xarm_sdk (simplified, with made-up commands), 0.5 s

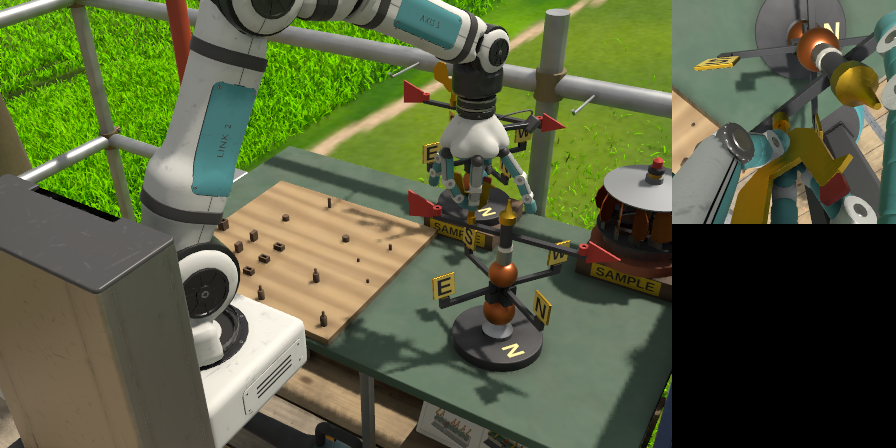R 536 -180 278, -6 -3 -100, -99 9 6, 0, tips 0 -7 145, 90 -29 145, 5 5 148, -5 7 146, -89 -29 145. Base. Camera -421 -590 901, 68 49 -54, 56 -83 -5
arm.set_servo_cartesian([535.7, -180.2, 278.3, 176.7, -2.3, -94.8])
arm.set_gripper_position(0)
arm.move_thumb(0.0, -6.9, 145.3)
arm.move_index(89.9, -29.2, 145.0)
arm.move_middle(5.3, 5.4, 148.2)
arm.move_ring(-4.8, 7.1, 145.7)
arm.move_little(-89.4, -28.8, 144.6)
base.move(0.0, 0.0, 0.0)

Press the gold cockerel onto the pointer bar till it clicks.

arm.set_servo_cartesian([535.0, -179.3, 261.9, 176.8, -2.3, -94.8])
arm.set_gripper_position(227)
arm.move_thumb(2.0, 28.1, 113.3)
arm.move_index(89.7, -29.1, 145.2)
arm.move_middle(-18.6, -26.6, 112.3)
arm.move_ring(16.1, -21.4, 114.5)
arm.move_little(-88.8, -28.9, 144.6)
base.move(-0.1, 0.1, 0.0)
